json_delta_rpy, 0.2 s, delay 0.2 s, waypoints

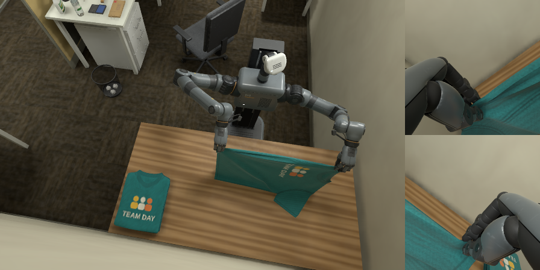R 526 -185 336, 27 0 -96, 96 0 27, 0, tips 16 36 124, 24 50 125, 6 51 125, -13 48 120. L 529 434 335, 26 -1 -97, -97 1 -26, 1, tips 17 -35 124, 24 -53 126, 6 -53 125, -13 -49 122. Base. Camera 1008 -208 1557, -41 -7 -91, -16 99 0

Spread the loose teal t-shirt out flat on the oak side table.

{"right": {"position": {"x": -3.1, "y": -12.6, "z": 28.8}, "rotation": {"roll": -0.1, "pitch": -2.9, "yaw": 0.0}, "thumb": {"thumb_x": 5.9, "thumb_y": 35.6, "thumb_z": -17.4}, "index": {"index_x": -2.0, "index_y": -22.0, "index_z": -11.0}, "middle": {"middle_x": 0.0, "middle_y": -11.2, "middle_z": -6.1}, "ring": {"ring_x": 0.0, "ring_y": 0.3, "ring_z": 0.0}}, "left": {"position": {"x": -2.0, "y": -12.6, "z": 29.1}, "rotation": {"roll": -0.1, "pitch": -2.9, "yaw": -0.5}, "grip": 0.00, "thumb": {"thumb_x": 4.9, "thumb_y": -35.1, "thumb_z": -16.6}, "index": {"index_x": -2.1, "index_y": 23.5, "index_z": -11.4}, "middle": {"middle_x": 0.0, "middle_y": 10.9, "middle_z": -6.1}, "ring": {"ring_x": 0.6, "ring_y": 1.2, "ring_z": -0.4}}, "base": {"forward": -0.2, "left": 0.0, "turn_left": 0.0}}
